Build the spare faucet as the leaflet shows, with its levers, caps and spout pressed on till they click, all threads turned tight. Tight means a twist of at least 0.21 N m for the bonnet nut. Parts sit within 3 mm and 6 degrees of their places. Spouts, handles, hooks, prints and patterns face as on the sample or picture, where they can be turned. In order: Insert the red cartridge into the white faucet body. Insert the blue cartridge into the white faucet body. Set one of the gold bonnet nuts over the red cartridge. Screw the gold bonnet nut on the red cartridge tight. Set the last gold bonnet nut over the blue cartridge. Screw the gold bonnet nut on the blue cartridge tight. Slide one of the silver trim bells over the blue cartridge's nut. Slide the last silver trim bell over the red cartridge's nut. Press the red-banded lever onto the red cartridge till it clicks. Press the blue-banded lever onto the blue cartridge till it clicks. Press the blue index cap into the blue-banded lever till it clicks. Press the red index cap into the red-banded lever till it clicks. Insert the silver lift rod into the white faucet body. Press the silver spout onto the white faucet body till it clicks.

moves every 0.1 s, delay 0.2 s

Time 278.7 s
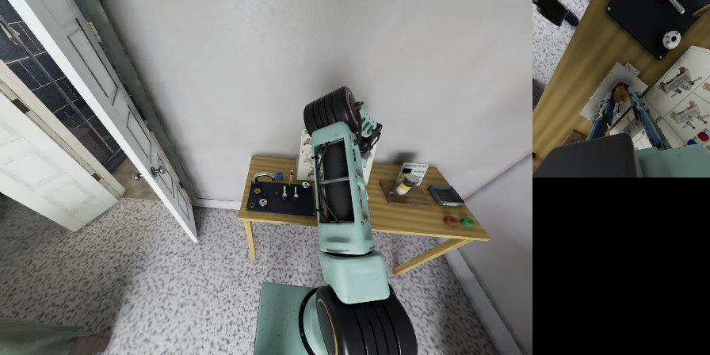C548 R592658387501600500426501567031e534546334

hold
hold
R500500500500498500500
R500500500500492500500
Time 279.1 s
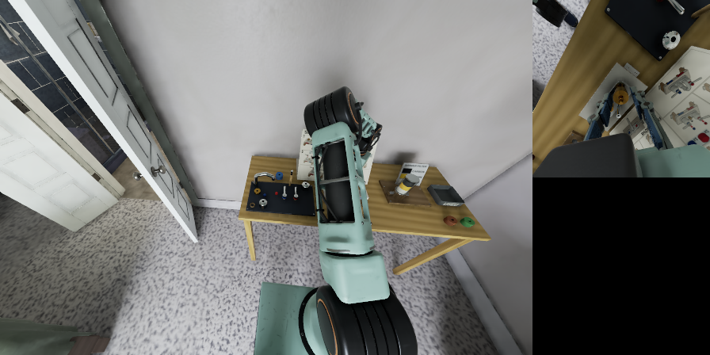C548 R591658387500600500426500567042e534546334

R500500500500484500500
R501499500500476500500
R500499500500470500500
R500500500500459500500
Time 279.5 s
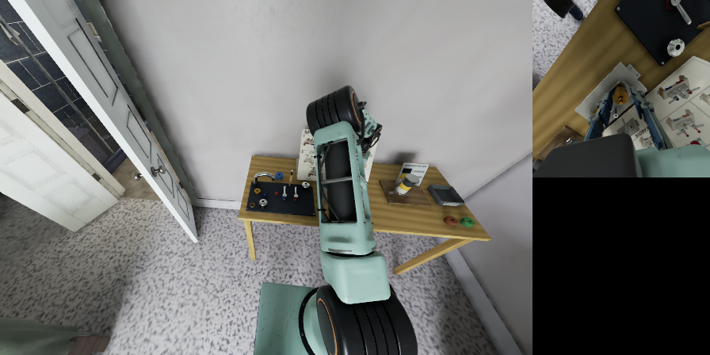C548 R591658387500600500413500549042e536545333

R500501500501451500500
R500500500501447500500
R500499500500446500500
R500499500500446500500
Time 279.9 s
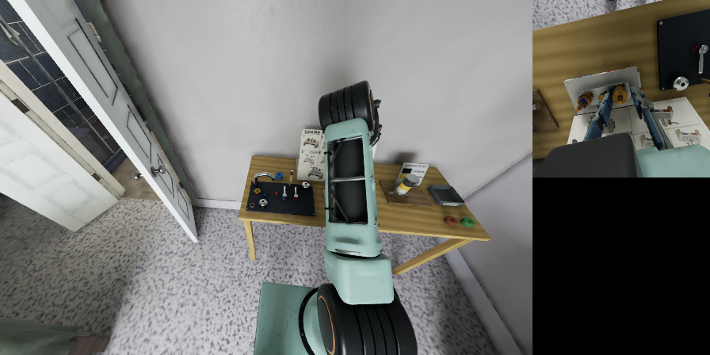C548 R591658387500600500402500482042e541541331

R500500500501447500500
R500500499501447500500
R500500500500446500500
R500500500500447500500
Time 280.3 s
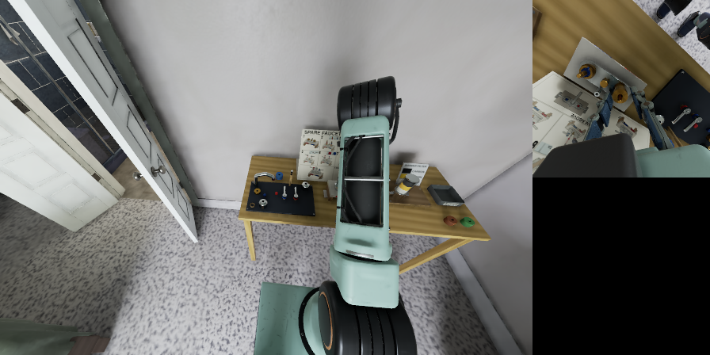C548 R591658387500600501447501415042e548538328

R500500500500446500500
R500499500501447500500
R500499501501448500500
R500500500500447500500
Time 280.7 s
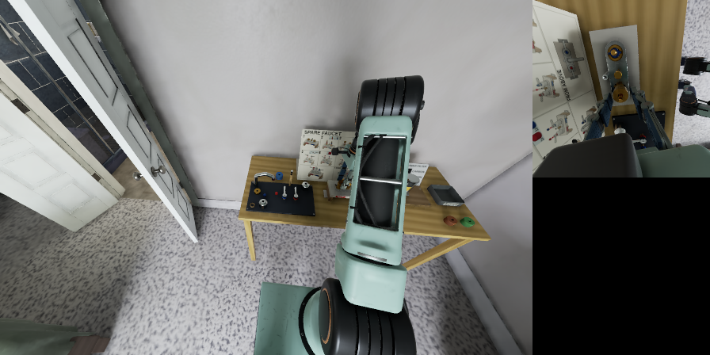C548 R591658387500600500526500403042e555536326

R500500500500447500500
R500500500500447500500
R500500500501446500500
R500500500501446500500
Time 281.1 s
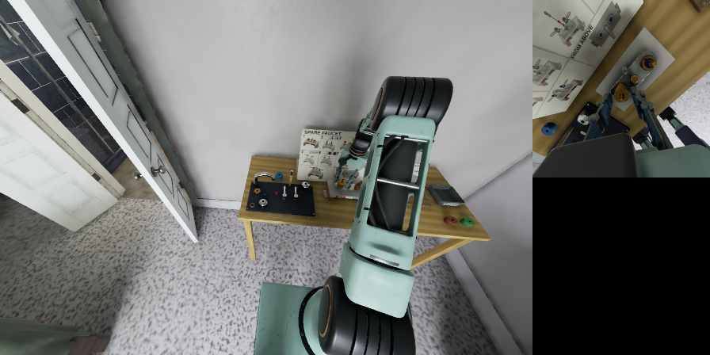C548 R591658387500600500582500443042e560536324

R500499500500447500500
R500500500500447500500
R500500500500448500500
R500500499501447500500
